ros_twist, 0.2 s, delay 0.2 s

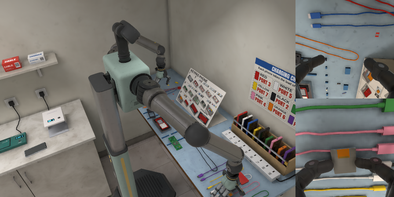R 316 -619 857, -2 1 -100, -100 -2 2, 31, tips 0 -26 129, 23 93 137, 0 23 131, -23 92 138. L 438 337 993, 0 1 -100, 100 -1 0, 64, tips 0 41 140, 23 -101 130, 0 -40 141, -23 -103 129. Base. Camera -286 -1141 2066, 29 75 -59, 90 -43 -10

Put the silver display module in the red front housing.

right_twist: {linear: {x: -0.006, y: 0.103, z: 0.094}, angular: {x: 0.00, y: 0.00, z: 0.00}}
right_gripper: {position: 0.017}
right_thumb: {thumb_x: 0.000, thumb_y: 0.000, thumb_z: 0.000}
right_index: {index_x: 0.000, index_y: 0.000, index_z: 0.000}
right_middle: {middle_x: 0.000, middle_y: 0.000, middle_z: 0.000}
right_ring: {ring_x: 0.000, ring_y: 0.000, ring_z: 0.000}
left_twist: {linear: {x: 0.001, y: -0.002, z: 0.000}, angular: {x: 0.00, y: 0.00, z: 0.00}}
left_gripper: {position: 0.063}
left_thumb: {thumb_x: 0.000, thumb_y: 0.000, thumb_z: 0.000}
left_index: {index_x: 0.000, index_y: 0.000, index_z: 0.000}
left_middle: {middle_x: 0.000, middle_y: 0.000, middle_z: 0.000}
left_ring: {ring_x: 0.000, ring_y: 0.000, ring_z: 0.000}
cmd_vel: {linear: {x: 0.000, y: 0.000}, angular: {z: 0.00}}
